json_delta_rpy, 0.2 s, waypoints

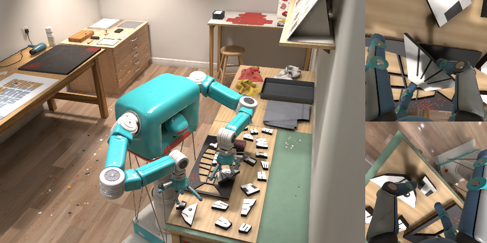R 332 -258 77, -1 0 -100, -37 93 0, 49, tips 0 -31 123, 96 0 109, 0 32 124, -96 0 108. L 411 -4 83, 0 1 -100, 95 -31 0, 53, tips 0 32 123, 86 0 116, 0 -34 123, -87 0 116. Base. Camera 1081 -1125 1212, -54 65 -54, 79 61 -4

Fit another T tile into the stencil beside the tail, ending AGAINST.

{"right": {"position": {"x": -0.1, "y": 8.0, "z": -9.3}, "rotation": {"roll": 0.0, "pitch": -0.4, "yaw": 3.0}, "grip": 0.40, "thumb": {"thumb_x": 0.0, "thumb_y": 0.0, "thumb_z": -0.1}, "index": {"index_x": -0.7, "index_y": 0.0, "index_z": 0.3}, "middle": {"middle_x": 0.0, "middle_y": -0.3, "middle_z": -0.1}, "ring": {"ring_x": -0.1, "ring_y": 0.0, "ring_z": -0.1}}, "left": {"position": {"x": -14.0, "y": -35.1, "z": -0.4}, "rotation": {"roll": 0.1, "pitch": -0.4, "yaw": -20.0}, "grip": 0.31, "thumb": {"thumb_x": 0.0, "thumb_y": -4.3, "thumb_z": -0.9}, "index": {"index_x": -0.1, "index_y": 0.0, "index_z": 0.1}, "middle": {"middle_x": 0.0, "middle_y": 6.1, "middle_z": -1.1}, "ring": {"ring_x": 0.1, "ring_y": 0.0, "ring_z": 0.1}}, "base": {"forward": -0.2, "left": 0.0, "turn_left": 0.0}}
